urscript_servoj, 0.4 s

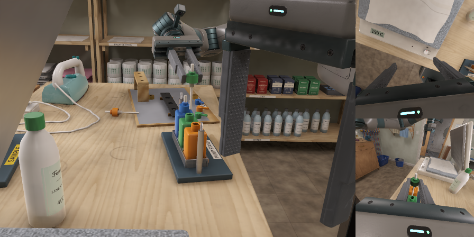R joints 63 33 -64 108 -61 52 -49, 505 80 1072, -25 91 -34, 96 26 0, 29. L joints 108 86 -87 103 96 -109 48, 444 598 1110, 0 0 -100, 50 -86 0, 128. Torso joints 719. Base. Camera 545 895 1278, -1 -93 -36, -100 0 3
servoj([1.1030, 0.5686, -1.1196, 1.8866, -1.0720, 0.8989, -0.8476]) # right
rq_move(197) # right
servoj([1.8780, 1.5016, -1.5196, 1.8016, 1.6749, -1.9104, 0.8455]) # left
rq_move(0) # left
set_torso([0.719])
set_base([0.000, 0.000, 0.0000])

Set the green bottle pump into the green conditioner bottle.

servoj([1.0898, 0.5680, -1.1245, 1.8810, -1.0784, 0.8985, -0.8611]) # right
rq_move(209) # right
set_base([0.000, 0.000, 0.0004])
